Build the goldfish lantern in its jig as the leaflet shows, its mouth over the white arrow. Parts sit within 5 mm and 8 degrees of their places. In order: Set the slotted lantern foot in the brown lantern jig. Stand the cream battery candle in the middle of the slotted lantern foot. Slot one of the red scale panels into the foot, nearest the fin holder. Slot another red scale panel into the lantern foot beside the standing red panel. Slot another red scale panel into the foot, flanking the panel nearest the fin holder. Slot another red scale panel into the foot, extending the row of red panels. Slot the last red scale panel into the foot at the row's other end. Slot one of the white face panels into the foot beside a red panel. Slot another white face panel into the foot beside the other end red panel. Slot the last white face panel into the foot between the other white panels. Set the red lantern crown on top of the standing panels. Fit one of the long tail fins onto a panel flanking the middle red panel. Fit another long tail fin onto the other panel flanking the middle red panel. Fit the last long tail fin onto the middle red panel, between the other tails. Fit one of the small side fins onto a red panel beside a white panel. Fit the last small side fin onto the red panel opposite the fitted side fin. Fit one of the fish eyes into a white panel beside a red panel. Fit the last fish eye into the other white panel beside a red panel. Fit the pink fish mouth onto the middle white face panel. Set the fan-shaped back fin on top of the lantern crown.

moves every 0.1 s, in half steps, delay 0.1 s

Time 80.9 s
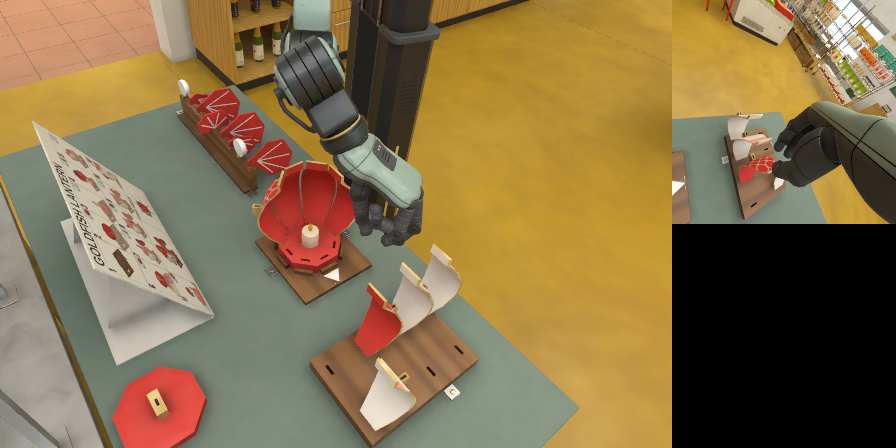C547 R525633368495599489599503485015t519539649i531573650m508573650r487548579e496607451

R503516477496448501500
R504518479494448500500
R504522479494448500500
R504524479497448500500
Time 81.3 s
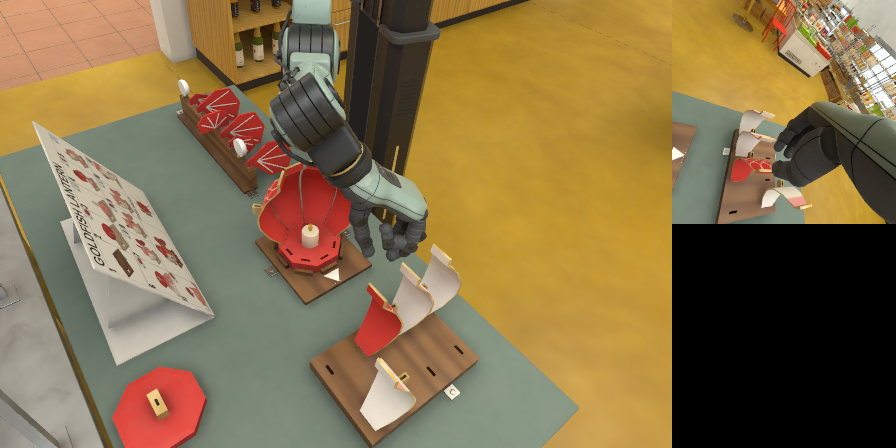C547 R526637362500599484597504525015t519539649i531573650m508573650r487548579e496599440

R504526479497450500500
R503528483497454500500
R501530490497470500500
R500528494497488500500
